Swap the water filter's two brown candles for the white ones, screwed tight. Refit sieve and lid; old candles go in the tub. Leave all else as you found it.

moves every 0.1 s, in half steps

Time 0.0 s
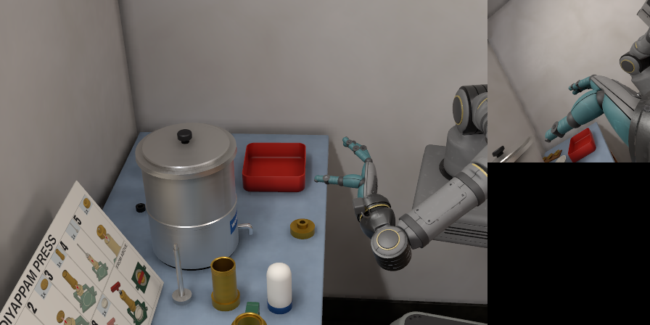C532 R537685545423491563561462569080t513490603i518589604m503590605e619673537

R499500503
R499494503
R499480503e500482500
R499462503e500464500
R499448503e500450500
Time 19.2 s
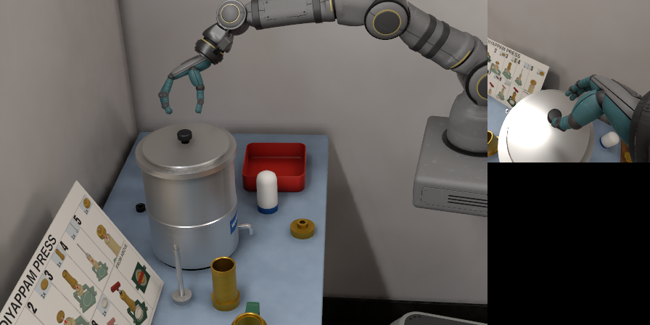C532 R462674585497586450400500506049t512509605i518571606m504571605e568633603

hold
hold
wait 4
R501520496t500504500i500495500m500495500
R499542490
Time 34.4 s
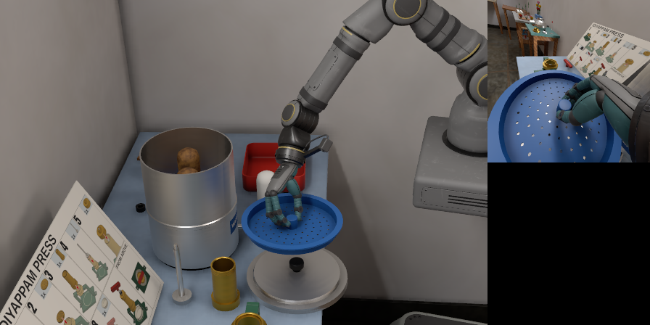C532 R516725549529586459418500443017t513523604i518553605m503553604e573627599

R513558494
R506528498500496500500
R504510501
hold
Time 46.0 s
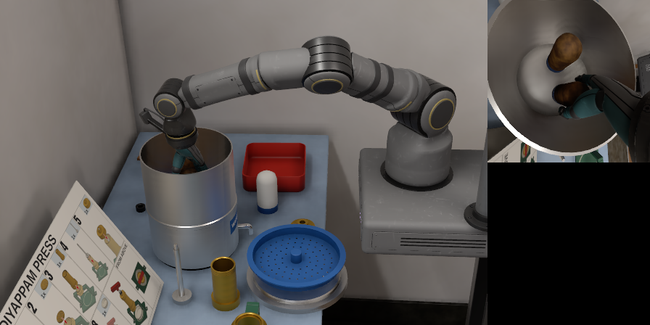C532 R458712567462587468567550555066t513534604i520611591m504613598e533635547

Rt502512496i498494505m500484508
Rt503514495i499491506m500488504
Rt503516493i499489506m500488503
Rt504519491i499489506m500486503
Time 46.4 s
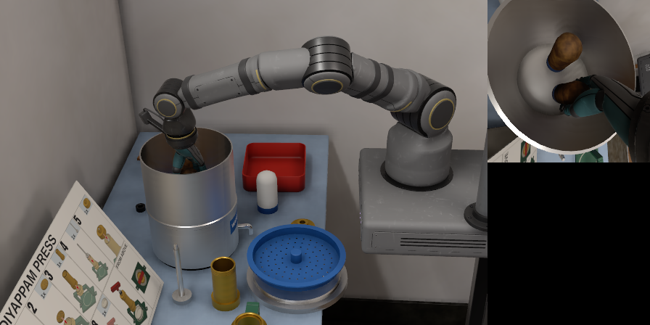C532 R458712567462587468567550555052t514537603i519602598m503601604e533635547

Rt504522490i499490505m500483504
Ri499493504
Rt504523489
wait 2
R502500499500476500500
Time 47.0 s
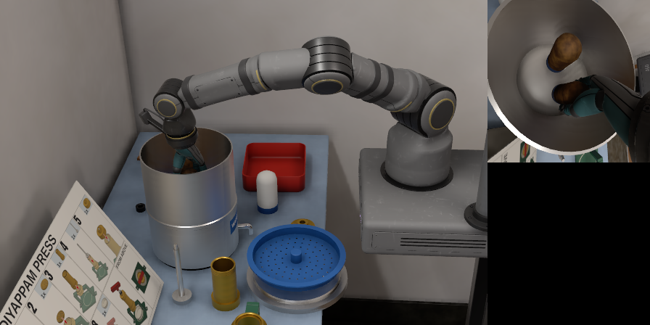C532 R458712567462587468567549555051t514536604i519601598m503599604e533636547

R506500498500446500500
R510498497499410503500
R514498498499382503500
R516498499499366503500
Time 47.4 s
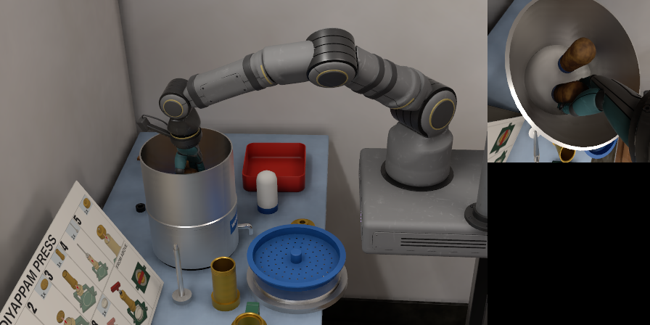C532 R461712565481587454534550580051t518536604i516601598m501598605e535631548

R518498503500360500500
R517498507500358500500
R516498510498358501500e512474536
R515498514498360501500
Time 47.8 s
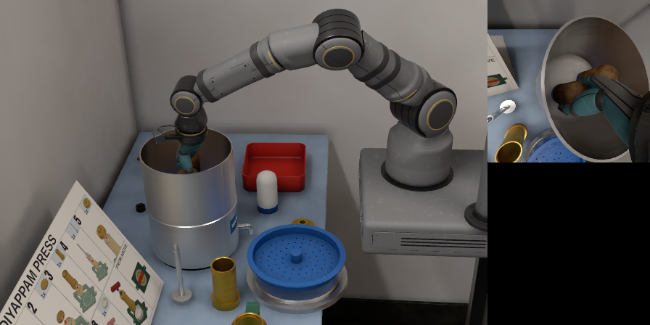C532 R466712566524587457459549577051t517536604i517601598m501598605e538626553

R511498515498360501500
R508500518498360501500
R504500520498360501500
R500498519498360501500
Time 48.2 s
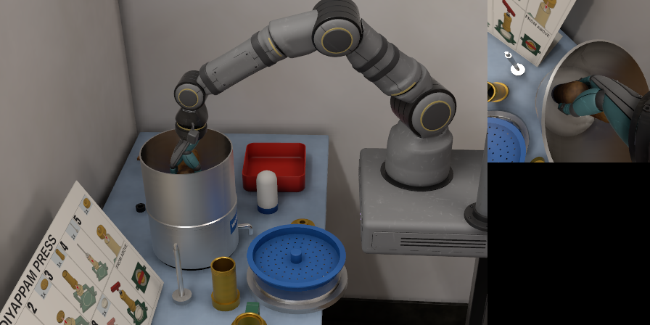C532 R469712570548587491414549515051t517536604i517601598m501598605e538623562

R495498518500362500500
R491500518500362500500
R488500516499362498500
R485498513499360498500
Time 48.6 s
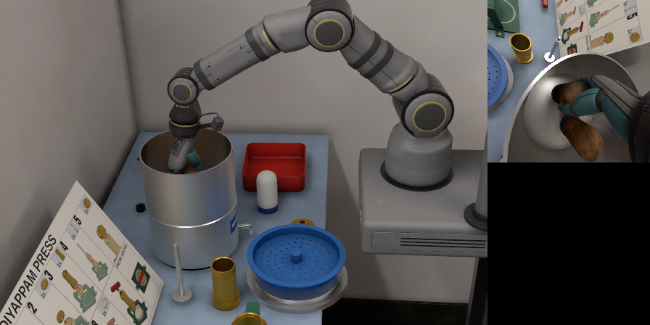C532 R467712575537587532434549443051t517536604i517601598m501598605e535625571

R484498509500360500500
R483500506500362500500e480524517
R482500502500362500500e480524511
R482498497500362500500
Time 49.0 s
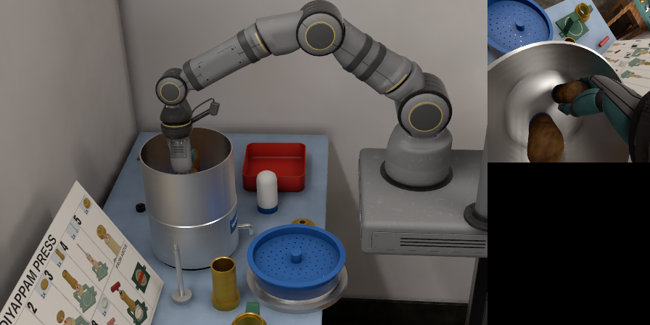C532 R462712577498587549503549413051t517536604i517601598m501598605e532629575

R484498495500364500500
R487498494502386499500
R492498494502414499500
R497500497500450500500
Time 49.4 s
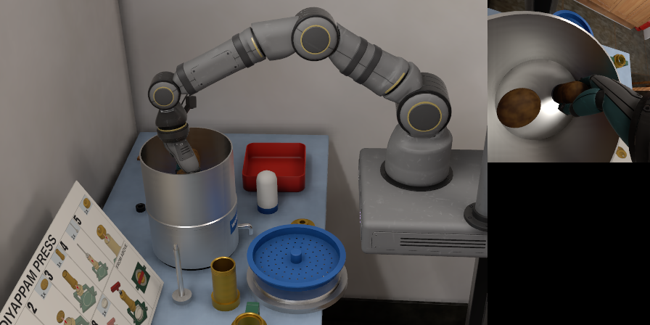C532 R458712575466587535561549438051t517536604i517601598m501598605e530632576

hold
hold
hold
Rt496498500i501505496m500508497
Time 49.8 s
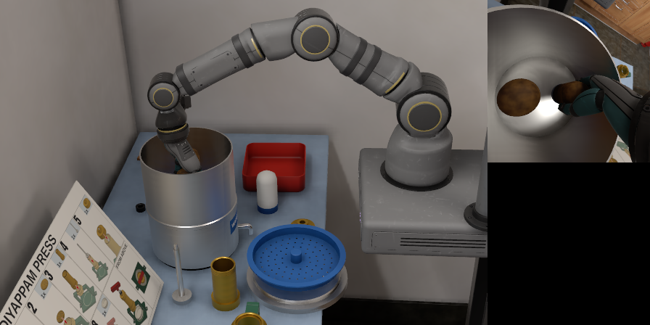C532 R458712574462587531567549444051t516536604i517601598m501598605e529632576

Rt489477502i502507495m500516492
Rt485472501i502506496
R499498503t487469500i502506496m500514492
Rt499493501i502506496m500505498
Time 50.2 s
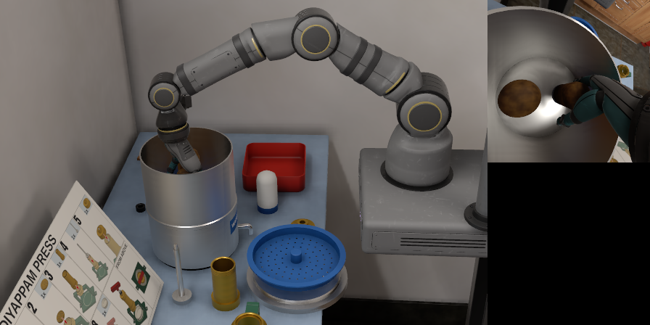C532 R458712575462587531567549444080t503512606i519607595m501614597e529632576

Rt507508501i500506495
Rt509518500i500503497m501499501
Rt506513500i500502498
Rt503506500m502499501
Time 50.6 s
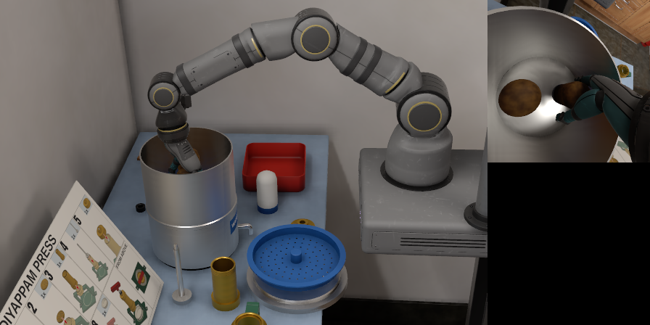C532 R458712575462587531567549444078t510522606i519609593m502615597e529632576

Ri501503497
Rt500498500
Rt499497500
hold
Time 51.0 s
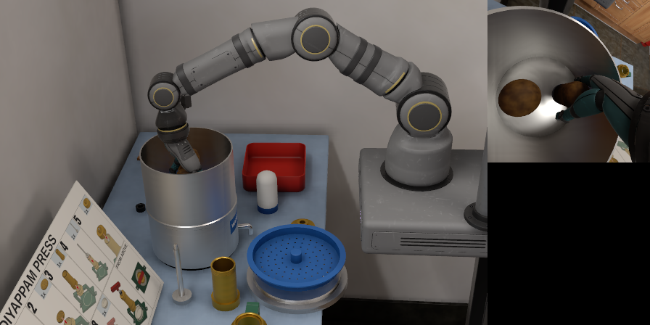C532 R458712575462587531567549444078t511521607i520610593m503615598e529632576

R501500502501504502500t500499500
R502500508506524504500t500501500
R504498513511552509500
R511498515511588507500
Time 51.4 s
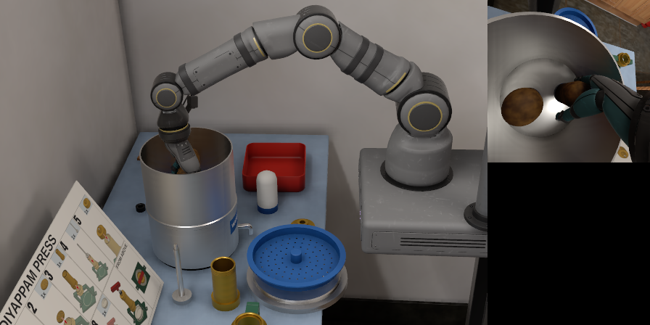C532 R458711576467584542552554433078t511521607i520610592m503615598e530631575

R519498513506616504500i501505495m500500499
R521500508501632502500t500499500
R524500503498636501500i501505495
R525500498497638499500i501505495
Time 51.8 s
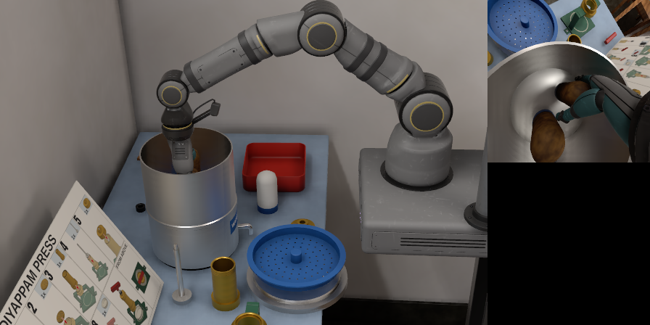C532 R464712578509584554485555418080t511521607i521612590m503615597e532628573

R523498493498638501500i501505495
R519498488500638500500
R518500484500638500500i500502498e514486464
R512500479500638500500i499499501
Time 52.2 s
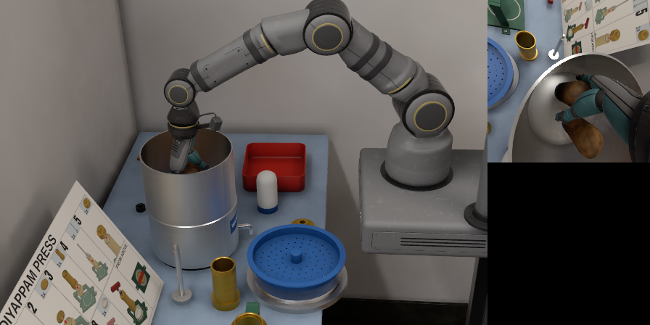C532 R469712574548584527426555460080t511520607i521615588m503615597e535625568

R507500477500638500500t500499500i499498502
R503498476498638501500i500498502
R497498478498638501500i500498501
R491498480500638500500
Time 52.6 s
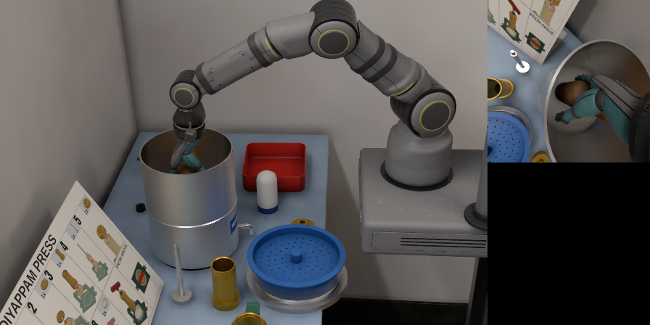C532 R469711568550584479422554532080t511519607i521612591m503615597e537624562

R488500481500638500500
R482500483500638500500
R479500488500638500500
R475500493500638500500
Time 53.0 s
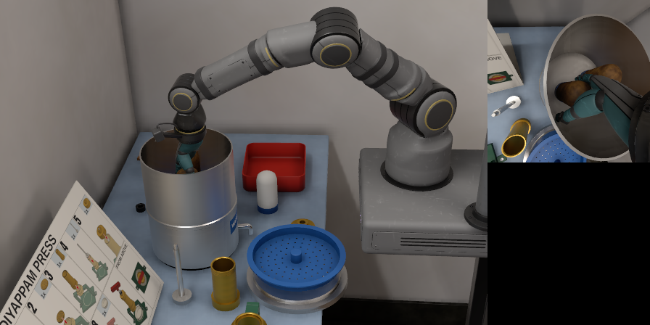C532 R465711564516584448476554580080t510520607i521612590m503615597e537626555

R475500500501638502500t500499500e492526461
R476500504501638502500t500495500
R479500507502634499500t499495500
R485500511505612496500
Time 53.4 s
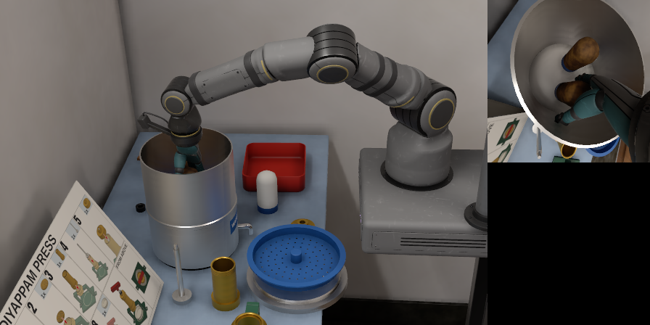C532 R459712565470584455546554571080t510516607i521612590m503615597e535631548

R494500514510586493500t500498500
R499500511508550493500t499499500
hold
hold
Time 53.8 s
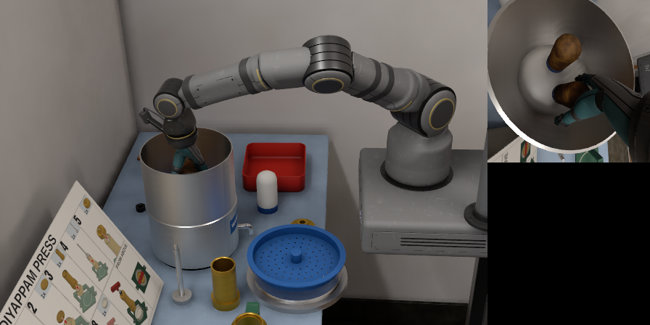C532 R458712567462587469567549556080t509515607i521612590m503615597e533635546

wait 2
Rt503490499i499495505m500486507
Rt501490499i498495505m500484508
Rt501506500m500484507
Rt501521500i498492506m500489504
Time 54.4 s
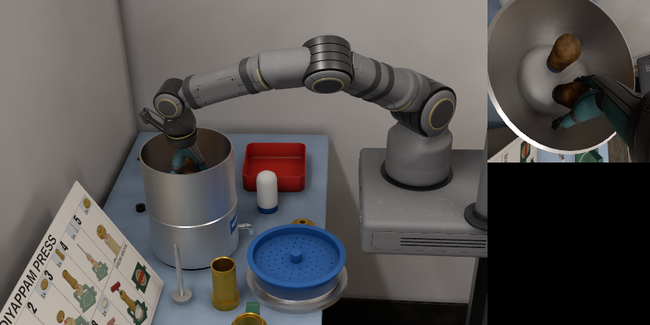C532 R458712567462587469567549556080t510508606i519607594m503601604e533635547

Rt502523500i499490506m500489503
Rt502517499i499490506m500487503
Rt502510498i500492504m500485503
Rt501507498i500494503m501483503
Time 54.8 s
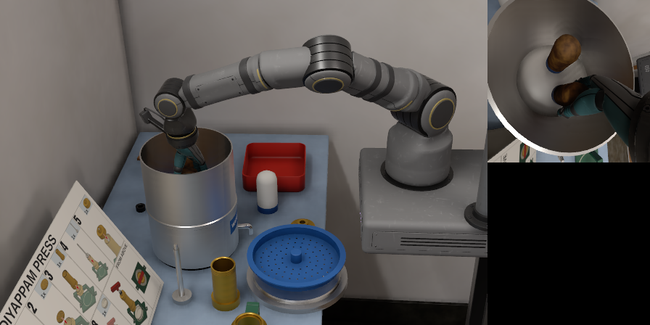C532 R459712567462587469567549556057t512529607i518599600m503598605e533635547

Rt501509497i500493503
Rt502513495m502483503
Rt502517493
Rt503520492
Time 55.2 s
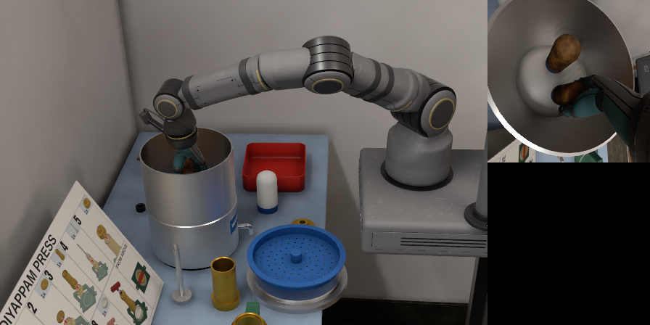C532 R459712567463588470568548556051t514534604i519598600m503597605e533635546

Rt501519492i499494503
R498498501499496503500
R500498500499476503500
R503498497497448503500
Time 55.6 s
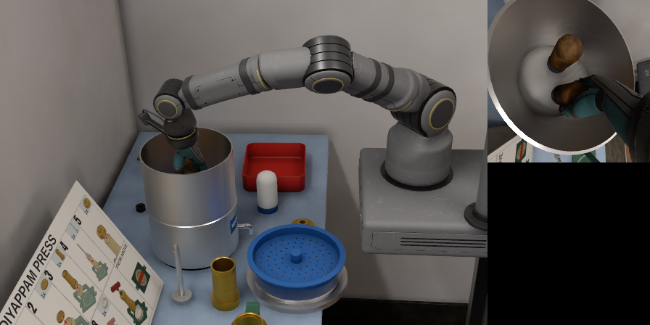C532 R459712567466588466562548562051t514535604i518599600m503597605e533635546

R509498495497412503500t500518492
R513498494498384501500t499518492
R518498496498366501500t498518492
R519498500498362501500
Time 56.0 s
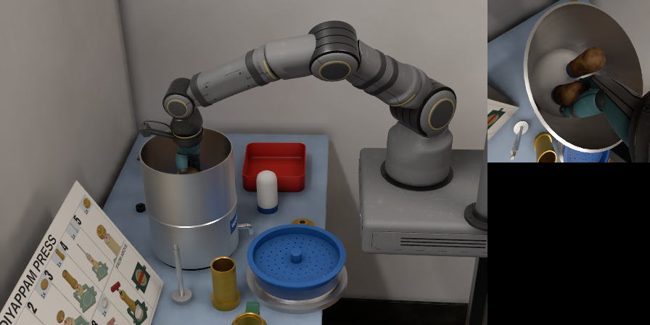C532 R463712565498588452505548588051t512534604i518599600m503597604e536630549

R520498504496360501500t498519492
R519498507498362501500
R516498512497362499500e509478541
R515498514497362499500e503486543
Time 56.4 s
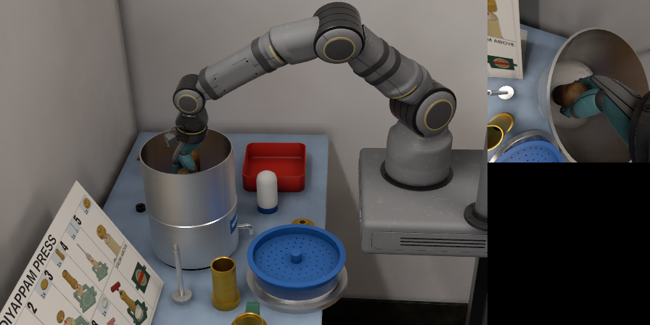C532 R467712567536588469435548559051t511534604i518599600m503597604e538624556

R512498519497362497500
R509498520497362497500
R503498522499360496500
R499498521499360498500
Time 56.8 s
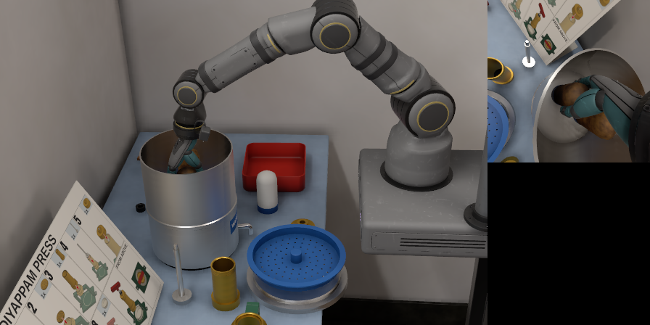C532 R468712572547588509414548486051t511534604i518599600m503597604e538623564

R494498521499362498500
R492498520501362496500
R486498515501362496500
R483498514501362497500
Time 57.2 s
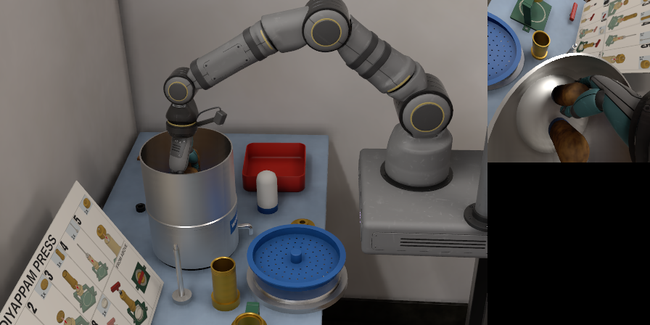C532 R465712576524587542457548424051t511534604i519599600m503598604e535626572

R482498508501362497500
R480498504504362499500
R481498500504362499500
R482498495504366501500e485518499
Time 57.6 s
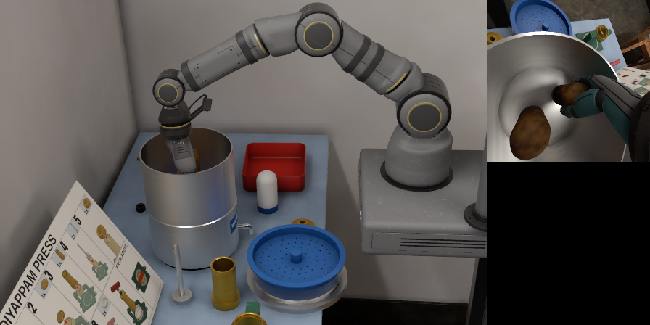C532 R460712576482588545532548418051t511534604i519599600m503598604e531630577

R486498494503386501500
R488498495503414501500
R493498498503450501500
hold
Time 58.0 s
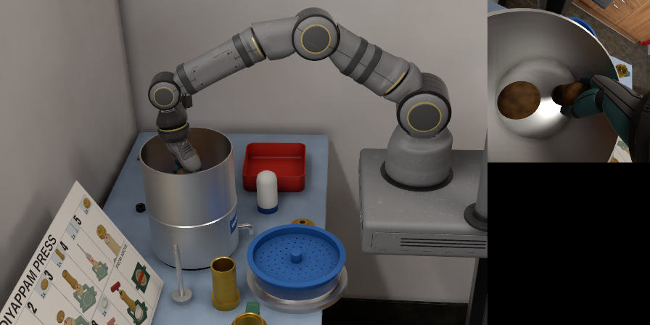C532 R458711574463588531567548444051t510535604i519599600m503598604e530632577

hold
hold
Rt500499500i501506496m500506498
Rt500482503i502507496m500516493
Rt500476503m500515493
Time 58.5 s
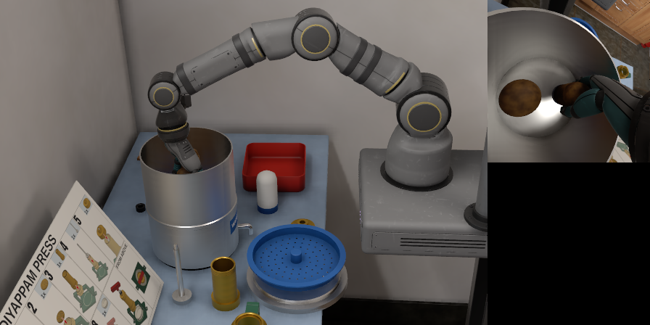C532 R458711575462587531567549444058t510532605i519603597m503603603e530632577

Rt499478502i503508494m500515491
Rt500498500i501508494m500507496
Rt501511498i500506495m500502499
Rt502515498i499502498m501499502
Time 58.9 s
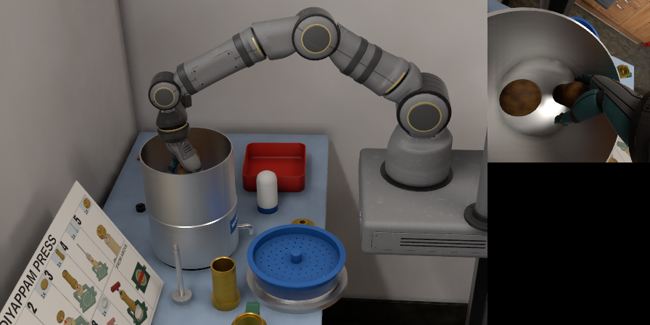C532 R458711575462587531567549445080t510518607i521612591m503617595e530632576

Rt502512498m501498502
hold
Rt501505499
Rt501502499
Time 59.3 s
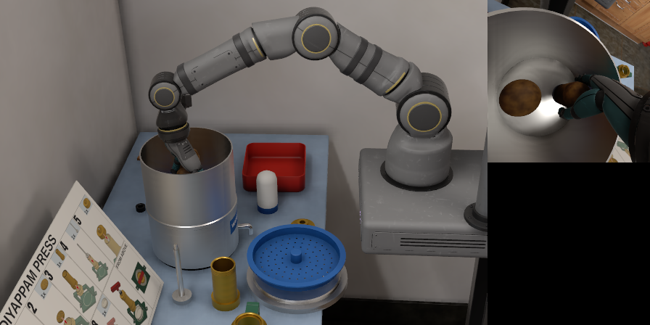C532 R458711575462587531567549445070t512531604i521612591m504615597e530632576

hold
hold
R500498506506524504500t500502499
R504496511509554508500t501503499
R511496513508590506500
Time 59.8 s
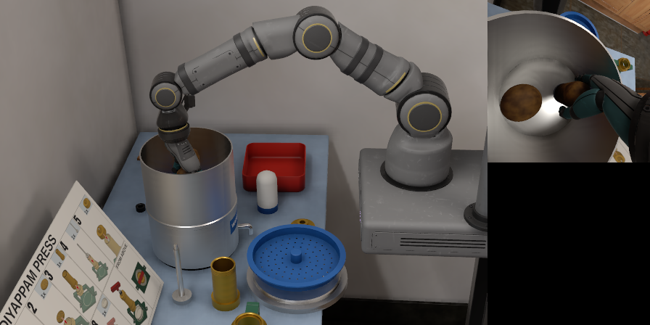C532 R458711576465585539557553437068t513533603i521612591m504615597e530631575

R517498513505616503500t500501500
R522500510503632501500t500499500
R525498505501638502500t500498501
R524498496500638500500
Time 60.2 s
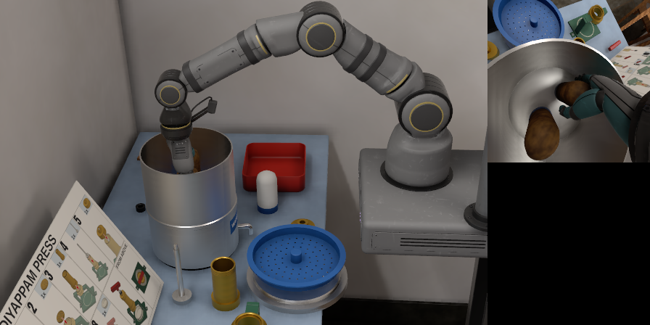C532 R463711578503584555495555417067t513533603i520612591m504615597e532628573

R525500492500638500500
R521500487500638500500t499499501
R518498484500638500500
R512498479498638501500e514488464
